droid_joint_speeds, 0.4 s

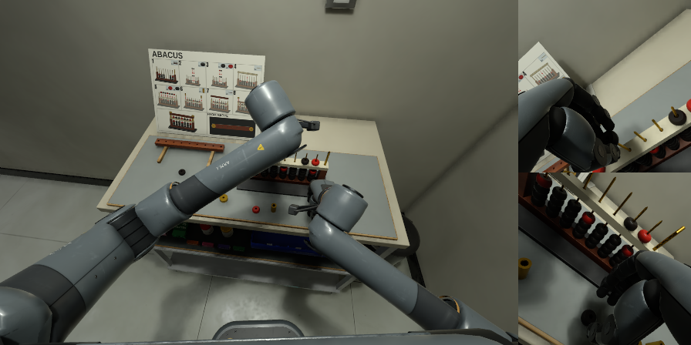R joints -2 40 -40 130 -5 -81 61, 444 -166 61, 1 -1 -100, 99 -15 1, 34, tips 17 21 123, 26 72 125, 6 72 125, -13 40 66. L joints 44 13 -47 100 13 -93 54, 576 -62 189, 0 0 -100, -99 15 0, 16, tips 17 -29 124, 25 -63 125, 6 -59 125, -13 -41 61. Torso joints 686. Camera 125 -2 634, 62 -2 -79, -3 -100 0

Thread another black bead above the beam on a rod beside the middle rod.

[0.00, 0.00, 0.00, 0.00, 0.00, 0.00, 0.00, 0.64, 0.000, 0.000, 0.000, 0.000, 0.000, 0.000, 0.000, 0.000, 0.000, 0.000, 0.000, 0.000, -0.06, 0.00, -0.05, -0.05, -0.05, 0.10, 0.02, 0.99, 0.000, 0.000, 0.000, 0.000, 0.000, 0.000, 0.000, 0.000, 0.000, 0.000, 0.000, 0.000, 0.000]
